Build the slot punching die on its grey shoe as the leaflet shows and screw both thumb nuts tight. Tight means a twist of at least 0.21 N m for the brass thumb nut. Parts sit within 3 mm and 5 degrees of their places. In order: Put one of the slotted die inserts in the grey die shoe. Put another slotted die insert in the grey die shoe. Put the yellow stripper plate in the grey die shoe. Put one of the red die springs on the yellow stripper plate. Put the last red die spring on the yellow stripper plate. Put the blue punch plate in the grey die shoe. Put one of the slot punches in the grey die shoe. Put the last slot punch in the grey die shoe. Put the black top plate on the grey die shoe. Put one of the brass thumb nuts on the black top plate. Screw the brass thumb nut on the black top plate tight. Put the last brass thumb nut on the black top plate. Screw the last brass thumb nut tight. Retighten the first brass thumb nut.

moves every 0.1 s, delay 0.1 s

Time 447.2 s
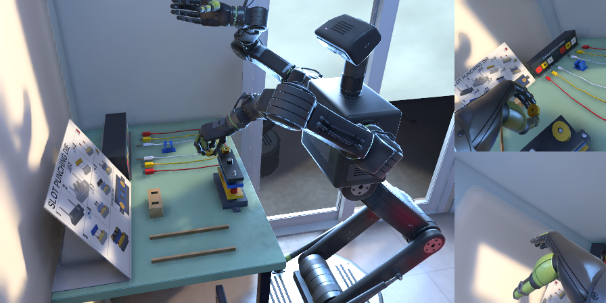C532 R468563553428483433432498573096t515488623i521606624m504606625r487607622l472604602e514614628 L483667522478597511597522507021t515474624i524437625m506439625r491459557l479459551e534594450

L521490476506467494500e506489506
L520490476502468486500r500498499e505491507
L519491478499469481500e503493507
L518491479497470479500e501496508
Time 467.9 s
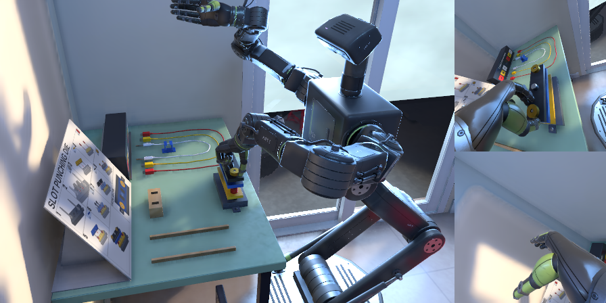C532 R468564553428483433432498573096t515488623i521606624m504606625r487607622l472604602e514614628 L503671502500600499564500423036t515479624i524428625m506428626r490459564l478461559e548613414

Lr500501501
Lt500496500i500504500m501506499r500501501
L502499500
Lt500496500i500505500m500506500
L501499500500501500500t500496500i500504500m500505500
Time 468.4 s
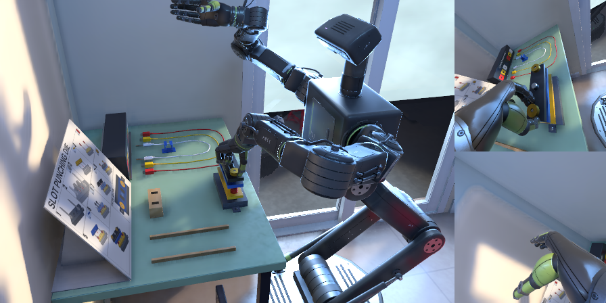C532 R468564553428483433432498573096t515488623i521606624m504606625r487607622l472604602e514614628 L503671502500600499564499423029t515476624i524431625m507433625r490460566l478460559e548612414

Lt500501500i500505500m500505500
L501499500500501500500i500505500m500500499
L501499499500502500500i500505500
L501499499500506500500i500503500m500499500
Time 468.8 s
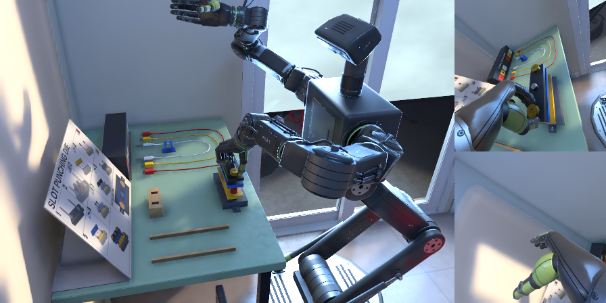C532 R468564553428483433432498573096t515488623i521606624m504606625r487607622l472604602e514614628 L503671502500600499563499423025t515476624i524436625m507436626r490460566l478460559e548613414

L501499499500510500500t501484497i499507498m499508498r500500499l501500499
L502499499500519500500t503469490i497514495m499516494r500500497l501500498
L502499499501528500500t505459482i496520491m499520490l501500497
L502499499501534500500t503468487i497518493m500516493r500500497e489521503
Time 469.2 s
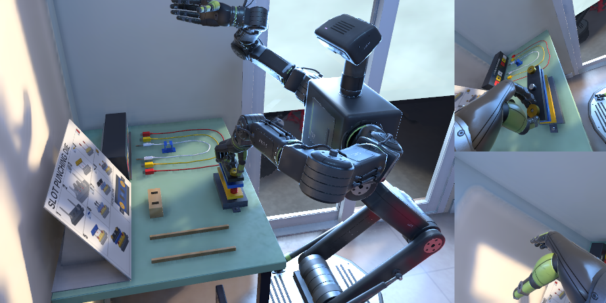C532 R468564553428483433432498573096t515488623i521606624m504606625r487607622l472604602e514614628 L503671502500600499550499413021t515473624i524437626m506437625r490460565l479460558e547616413

L502499500500534500500t502473490i498516494m500513494r500500497l500500498
L502499500500522501500r500500497l500500498
Lt502471489m499514494r500500497l500500498
Lt503467487i497518493m499516493r500499497l500499498
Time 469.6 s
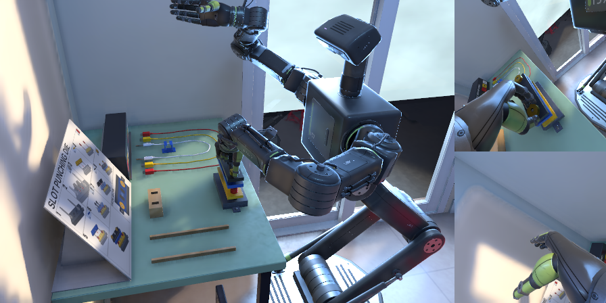C532 R467564553428483433432498573096t515488623i521606624m504606625r487607622l472604602e514614628 L503671502500600499509499400021t515473624i524437625m507437625r490460561l479460555e543624414

L502499500500500500500t502471489i497516494m499514494l500499498
L501499500500502500500t503466485i497519492m499517492r500499498l500499498
L501499499500514500500t504462483i497521491m499519491r500499498l500499498
L501499499500527500500
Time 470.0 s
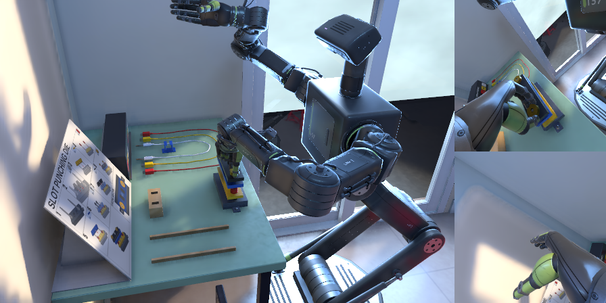C532 R468564553428483433432498573096t515488623i521606624m504606625r487607622l472604602e514614628 L503671502500600500506500400020t515473624i524437625m506438625r490459558l478459552e543624415

L501499499500534500500r499499499e481510518
L502499499500533500500r499498499
L502499499500521500500t504469488i496516494m497516493
Lt504472489i496515494m497514493
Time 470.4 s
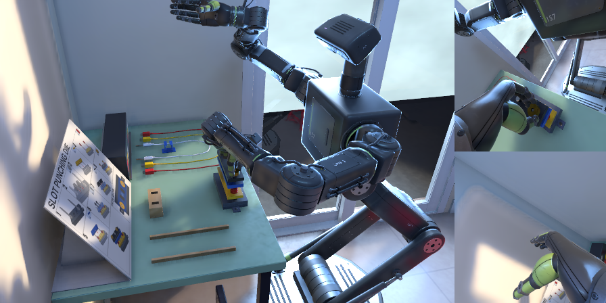C532 R467564553428483433432498573096t515488623i521606624m504606625r487607622l472604602e514614628 L503671502500600500463500407020t514472624i526438625m508438625r490458556l478458551e535629421

Lt504468486i496517493m498516492
Lt504469487m499515493
L501499499500502500500t505469488i496516494m499514493
L501498498500514500500t505466486i496518493m499516492
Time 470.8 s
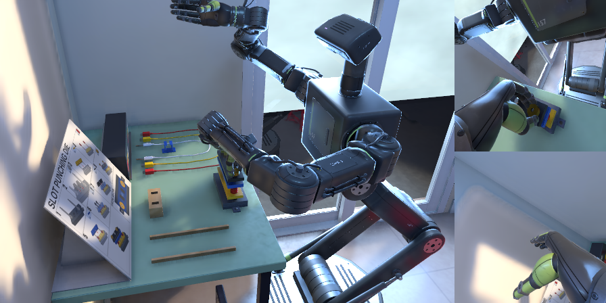C532 R468564553428483433432498573096t515488623i521606624m504606625r487607622l472604602e514614628 L503671502500600500457500410020t514473624i525438625m506438625r490457556l478458551e534629422

L501498498500527500500t505467486
L500499499499534500500t504472489i497517494m500513494e483501526
L500499498499533500500t504468487i496518493m499515493
L501498498500520500500t503465484i496521491m499517491
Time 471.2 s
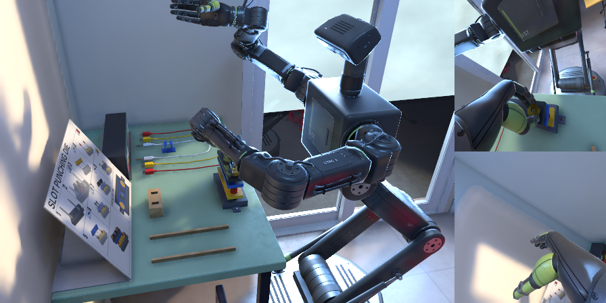C532 R467564553428483433432498573096t515488623i521606624m504606625r487607622l472604602e514614628 L503671502500600500429500429020t517472624i524436626m506438625r490457556l478458551e529631430

L501498498500507500500t501463483i497523490
hold
hold
L501498497500513501500
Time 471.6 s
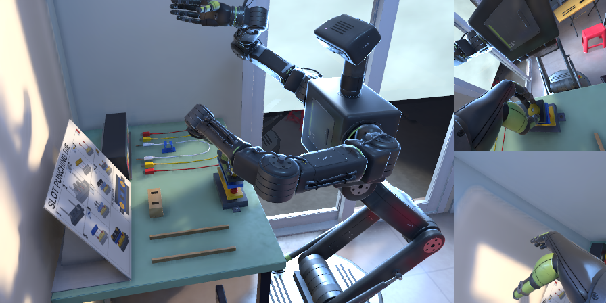C532 R468564553428483433432498573096t515488623i521606624m504606625r487607622l472604602e514614628 L503671502500600500418500443020t518472624i523436625m506439625r490457556l478458551e526631434

L500498497500526501500e490498521
L500498498499532500500
L500498498499532500500t500464484i497523491e491488526
L500498498500532500500e495479523
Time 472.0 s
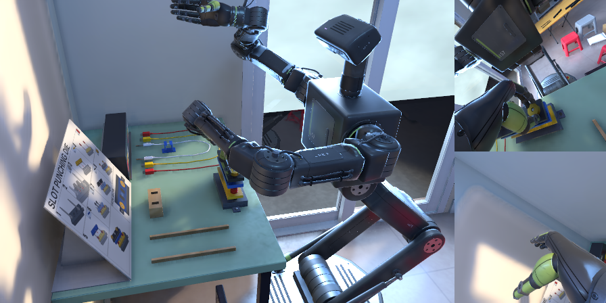C532 R468564553428483433432498573096t515488623i521606624m504606625r487607622l472604602e514614628 L503671502500600500404500471020t517472624i523436625m506438625r490457556l478458551e523631441

L499498497500530501500e496476523
L499498497500519501500
L499498497499507501500
Lt498464484i497524490
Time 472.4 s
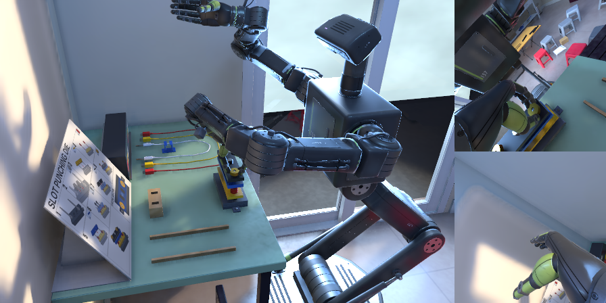C532 R468563553428483433432498573096t515488623i521606624m504606625r487607622l472604602e514614628 L503671502500600500400500510019t518471624i524435626m506439625r490457556l478458551e521623449

hold
hold
Li494521492m499518491
Le498510500
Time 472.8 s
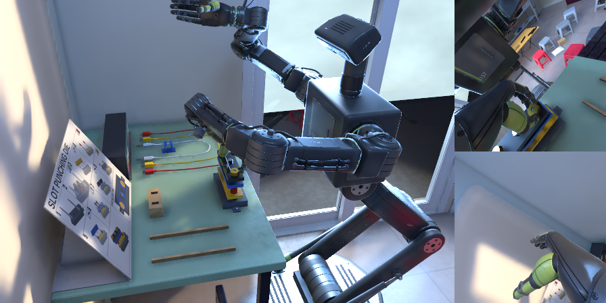C532 R468564553428483433432498573096t515488623i521606624m504606625r487607622l472604602e514614627 L503671502500600499401500511018t517471624i527437625m506438625r490457556l478458551e521623449

Lt499469488i495519493m500517492e498514499
L500499499t499485496i499509497m502508497
L500500499t501501500i501500500m501500500
Lt501503500i500498500m501498500
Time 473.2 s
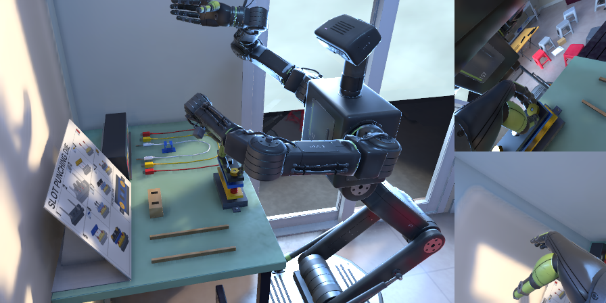C532 R468564553428483433432498573096t515488623i521606624m504606625r487607622l472604602e514614628 L503671502500600499401500511019t516471624i526437626m504437625r490457556l478458551e521627449

L500499498t500504500i500496500m500496500
L500497498t499510500i500490499m501490500r500501502l500501501
L500495498t499508500i498490499m501489499r500502506l500501503
L501487501500496500500t499505500i498494500m502491499r500501505
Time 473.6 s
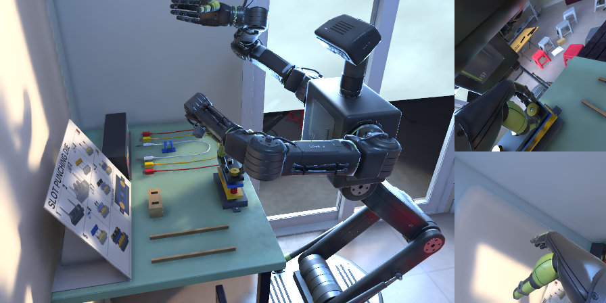C532 R467564553428483433432498573096t515488623i521606624m504606625r487607622l472604602e514614628 L502671501500600499401500511030t517476624i527431625m505431625r490458556l478459551e521627449

L501478503500490500500i498499500m501498500r500501503l501501505
L500478506500481501500r500500502
L500484509500471501500i499501500r500500502l500500503e505491490
L499490510501466500500m500501500r500500502l500500502e506493486
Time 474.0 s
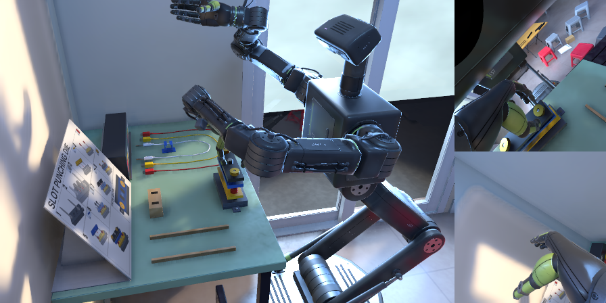C532 R468564553428483433432498573096t515488623i521606624m504606625r487607622l472604602e514614628 L502664503499600499400499496041t516481624i524425625m507424625r490459562l478460557e521624448

L499494510501465500500r500500502e507496483
L499497511500464500500r500500502e508497481
L499498511500464500500r500500502l501500501e509497480
L499498511501464500500e511495479
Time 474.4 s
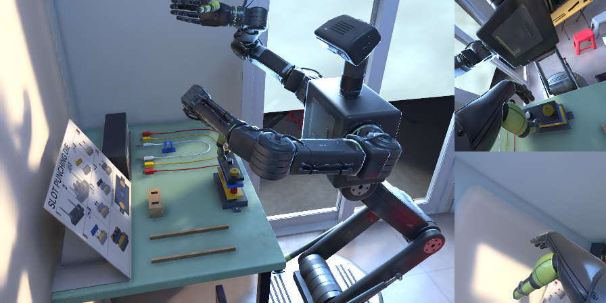C532 R468564553428483433432498573096t515488623i521606624m504606625r487607622l472604602e514614628 L501661508500600499416499446041t516481624i524426625m507425625r490459564l478460558e524621441

L499498511501464501500r500501501e512492480
L499497511501464501500l500501501e513490481
L500497511501464500500e514488482
L500498511500464500500e514484486
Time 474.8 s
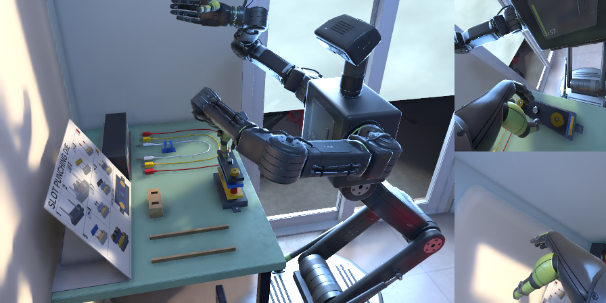C532 R468564553428483433432498573096t515488623i521606624m504606625r487607622l472604602e514614628 L500660513500600499455499411041t516481624i524426625m507425625r490460566l479461559e530618433

L499498511500464501500e515477491
L499498511500464501500e515473496
L499498511501464501500e516467502
L499498511501464500500e517459511
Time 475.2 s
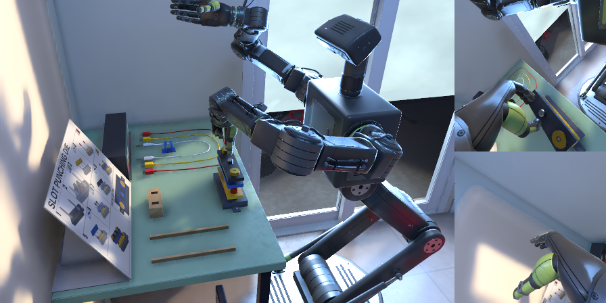C532 R468564553428483433432498573096t515488623i521606624m504606625r487607622l472604602e514614628 L499660518500600499508499400041t516481624i524426625m507425625r490460566l478461560e536608429

L499498512500465500500e520452522
L499498512500464500500e523446535
L500498512500464500500
L499497512500463501500e527451554
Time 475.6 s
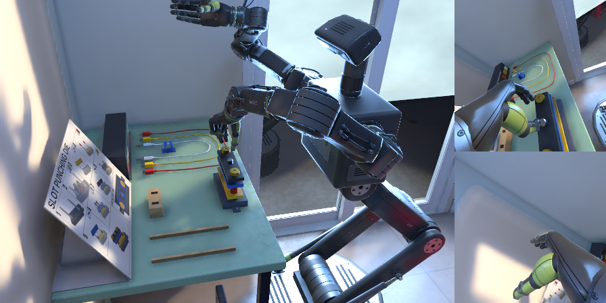C532 R468564553428483433432498573096t515488623i521606624m504606625r487607622l472604602e514615628 L498659523500600499557499418041t516481624i524426625m507425625r490460566l478461560e544589439

L499498511500463501500e520467551
L499499510500464500500e510483542
L498501510500464500500e499495535
L498502510501465501500e490504530
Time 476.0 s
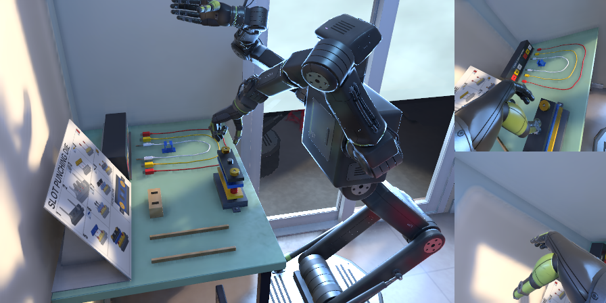C532 R468564553428483433432498573096t515488623i521606624m504606625r487607622l472604602e514614628 L497659528500600499591500459041t516481624i524426625m507425625r490460566l478461560e552574459

L498504510501468501500e483510525
L499509508500475500500e481514521
L500514506500482500500e482515517
L500512503500489500500e485513510
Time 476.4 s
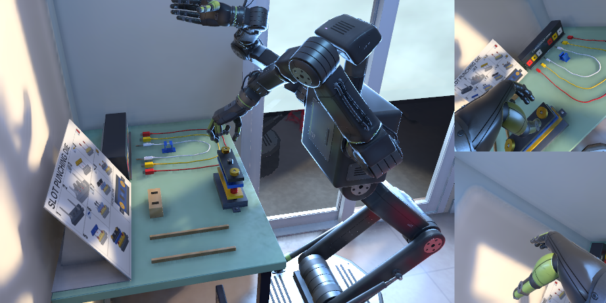C532 R468564553428483433432498573096t515488623i521606624m504606625r487607622l472604602e514614628 L496661533499600500600501504041t516481624i524426625m507425625r490460566l478461560e546577470

L501506501500495500500e490509503
Le493506499
L502500499e494506497
Le495504497
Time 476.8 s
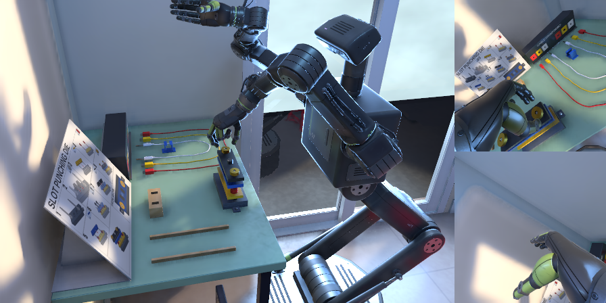C532 R468564553428483433432498573096t515488623i521606624m504606625r487607622l472604602e514614627 L495665534499600500599501514041t516481624i524426625m507425625r490460566l478461560e541581472

hold
hold
hold
L501504499e496504500
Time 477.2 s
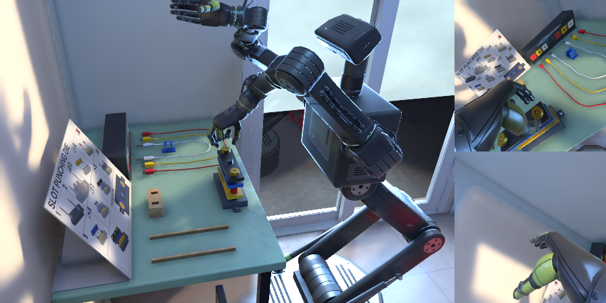C532 R468564553428483433432498573096t515488623i521606624m504606625r487607622l472604602e514614628 L495665534499600499599501514041t516481624i524426625m507425625r490460566l478461560e540582471

L502508498e492508499
L502510498501499500500e491510498
L501509499e491510498
L501506500e492510499
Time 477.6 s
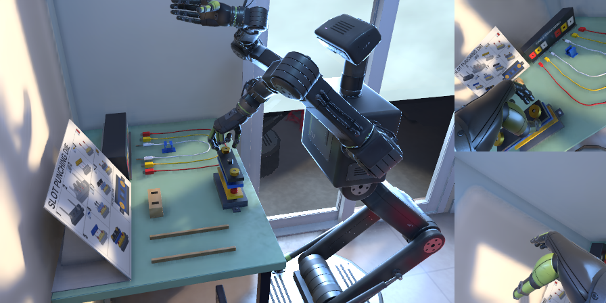C532 R468564553428483433432498573096t515488623i521606624m504606625r487607622l472604602e514614628 L496669533499600500599501515041t516481624i524426625m507425625r490460566l478461560e537585470

L501503500e493508498
L501501499e496505499
hold
hold
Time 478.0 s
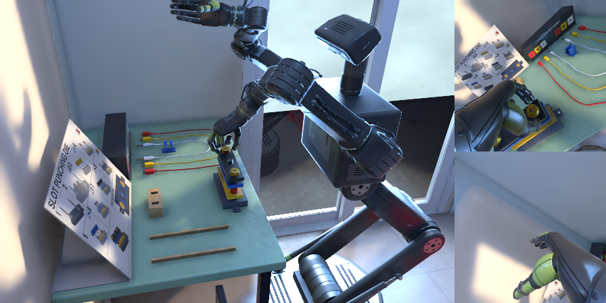C532 R468564553428483433432498573096t515488623i521606624m504606625r487607622l472604602e514614628 L496671533499600500599501515041t516481624i524426625m507425625r490460566l478461560e535588469

hold
Lt499496500i500504500m500504500e497503499
L501500499500501500500e495506497
Lt500496500i500504500m500504500e494508496
L501499499500501501500t500497500i500504500m500504500e494508496
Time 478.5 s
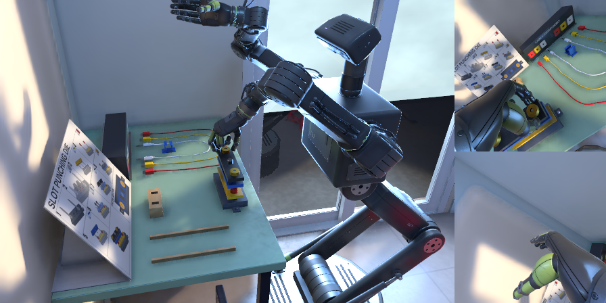C532 R468564553428483433432498573096t515488623i521606624m504606625r487607622l472604602e514614628 L496671533499600500599501514034t515478624i524429625m507429625r490460566l478461560e534589468

L501498500500502501500t500497500i500504500m500504500e495508495
L501499500500503500500t500497500i500504500m500504500e494509494
L502499499500505500500t500497500i500504500m500504500e493511491
L501499498500510500500t500497500i500504500m500504500
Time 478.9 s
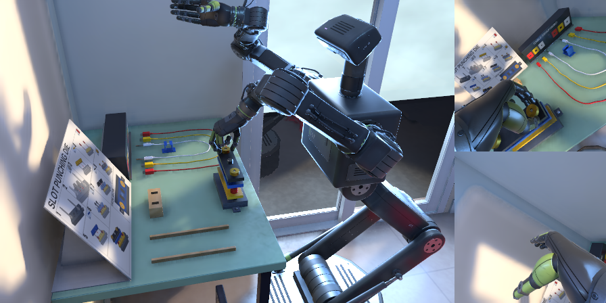C532 R468564553428483433432498573096t515488623i521606624m504606625r487607622l472604602e514614628 L496671534499600500599501511026t515475624i524434625m506433625r490460566l478461560e531593466

L501500499500519500500t500501500i500504500m500505500
L502499499500528500500i500501500m499500500
L502499499500537500500t500484496i499506498m499506497r500500499l501499498
L502499499501542500500t502468489i498514495m499513494r500500497l501500497e501516463
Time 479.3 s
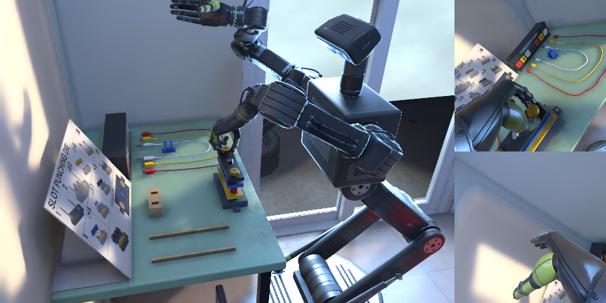C532 R468564553428483433432498573096t515488623i521606624m504606625r487607622l472604602e514614628 L496671533499600499597501478025t516475624i524436626m506435625r490460566l478461560e530597457

L502499499501542500500t504464485i497519493m500517492l501500497
L502499499500541500500t501472490i497516494m500512495r500500497l501500497
L502499500500540501500i497517494m500513495r500500497
L502499500500539501500t499472489m500513494r500500497l500500498e492535483
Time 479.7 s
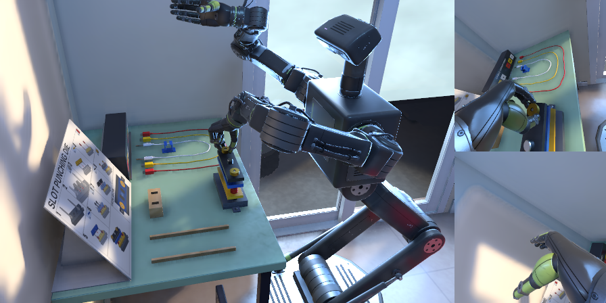C532 R467564553428483433432498573096t515488623i521606624m504606625r487607622l472604602e514614628 L496671533500600499567500426020t518471624i524436625m505437624r490460562l479461556e530605443

L502498500500539500500t499470488i497518493r500500497l500500498e487552487
L502499499500540500500t498472489i497517494m501512495r500499497l500500498e485555498
L502499499501536500500t499467485i497520492m501515493r500499497l500499498
L502498499501521501500t499463483i497522491m500517492l500499498
